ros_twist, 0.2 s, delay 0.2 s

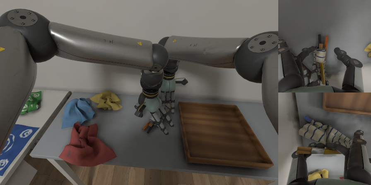R 662 -78 55, -1 0 -100, -99 -17 1, 0, tips 0 -8 129, 23 86 142, 0 9 131, -23 82 143. L 520 2 72, 0 2 -100, 51 86 1, 52, tips 0 36 145, 23 -101 131, 0 -34 147, -23 -102 129. Base. Camera 140 7 552, 75 7 -66, 9 -100 0

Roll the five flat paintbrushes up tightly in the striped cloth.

right_twist: {linear: {x: 0.000, y: 0.000, z: 0.000}, angular: {x: 0.00, y: 0.00, z: 0.00}}
right_gripper: {position: 0.000}
right_thumb: {thumb_x: 0.000, thumb_y: 0.000, thumb_z: 0.000}
right_index: {index_x: 0.000, index_y: 0.000, index_z: 0.000}
right_middle: {middle_x: 0.000, middle_y: 0.000, middle_z: 0.000}
right_ring: {ring_x: 0.000, ring_y: 0.000, ring_z: 0.000}
left_twist: {linear: {x: 0.000, y: 0.000, z: 0.000}, angular: {x: 0.00, y: 0.00, z: 0.00}}
left_gripper: {position: 0.052}
left_thumb: {thumb_x: 0.000, thumb_y: 0.000, thumb_z: 0.000}
left_index: {index_x: 0.000, index_y: 0.000, index_z: 0.000}
left_middle: {middle_x: 0.000, middle_y: 0.000, middle_z: 0.000}
left_ring: {ring_x: 0.000, ring_y: 0.000, ring_z: 0.000}
cmd_vel: {linear: {x: 0.000, y: 0.000}, angular: {z: 0.00}}
